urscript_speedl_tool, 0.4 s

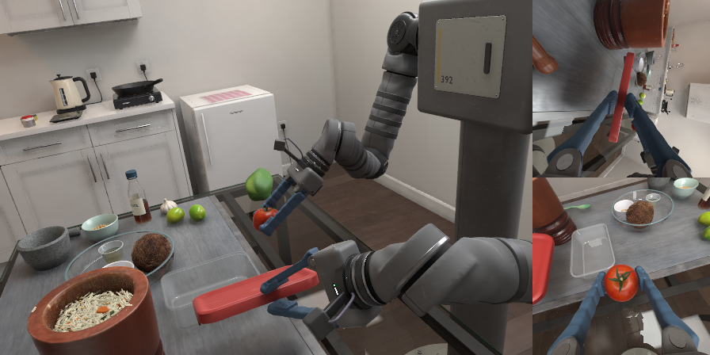R -58 429 813, -74 65 -17, -23 -1 97, 54. L -34 391 493, -70 48 53, -24 -86 46, 15. Camera 546, -5 37 93, 99 13 0

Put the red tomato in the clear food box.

speedl(in_tool([0.109, -0.114, 0.146, 0.20, 0.02, -0.16]), a=5) # right
rq_move(149) # right
speedl(in_tool([0.000, 0.000, 0.000, 0.00, 0.00, 0.00]), a=5) # left
rq_move(238) # left
